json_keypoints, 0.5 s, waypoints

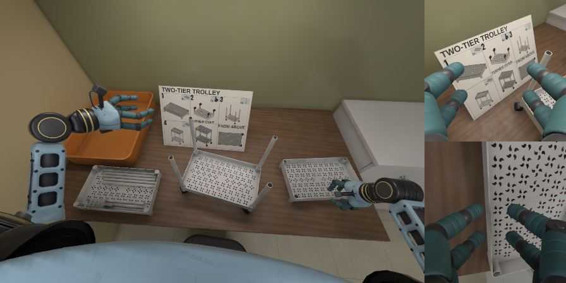R 377 -442 95, 24 4 -97, 95 17 24, 26, tips 19 -21 131, 19 21 131, -19 21 131, -19 -21 131. L 468 286 363, 75 -52 -41, -57 -82 -1, 70, tips 19 43 131, 19 -43 131, -19 -43 131, -19 43 131. Base. Head 8 56. Camera 122 9 748, 55 8 -83, 14 -99 0
{"right": {"points": [348.6, -447.4, 211.9, 355.5, -446.1, 89.9, 399.2, -438.2, 101.1], "thumb": [19.0, -20.9, 131.4], "index": [18.6, 21.1, 130.9], "middle": [-18.6, 20.9, 131.1], "ring": [-18.6, -20.9, 131.0]}, "left": {"points": [378.4, 348.6, 412.5, 442.6, 249.7, 362.5, 493.8, 323.2, 363.0], "thumb": [18.8, 43.1, 130.8], "index": [18.6, -42.6, 130.9], "middle": [-18.6, -42.8, 130.8], "ring": [-18.6, 42.9, 130.9]}, "base": [0.0, 0.0, 0.000], "head": [0.140, 0.977]}

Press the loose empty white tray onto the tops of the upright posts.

{"right": {"points": [349.3, -447.3, 163.7, 356.0, -446.0, 41.7, 400.1, -438.0, 52.9], "thumb": [19.0, -21.1, 131.5], "index": [18.6, 21.5, 131.1], "middle": [-18.6, 21.3, 131.2], "ring": [-18.6, -21.2, 131.1]}, "left": {"points": [378.6, 348.5, 412.4, 442.7, 249.4, 362.4, 494.1, 323.3, 362.9], "thumb": [18.8, 43.3, 130.8], "index": [18.6, -42.9, 130.9], "middle": [-18.6, -43.2, 130.8], "ring": [-18.6, 43.2, 130.8]}}
